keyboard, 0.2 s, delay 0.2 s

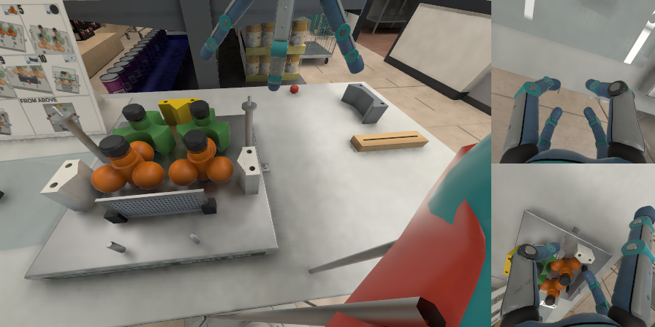R 41 88 238, -2 100 -1, -18 -2 -98, 55, tips 0 -34 123, 96 0 109, 0 34 123, -96 0 109. L -454 196 -21, 0 100 1, 34 -1 94, 54, tips 0 33 123, 33 0 123, 0 -34 123, -33 0 123. Base. Head -35 50. Camera 1107, 0 77 64, 100 0 0

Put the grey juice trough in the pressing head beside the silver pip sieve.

R> d41 f10 w30 e3 z25 thumb 0 -5 0 middle 0 4 0 L> x1
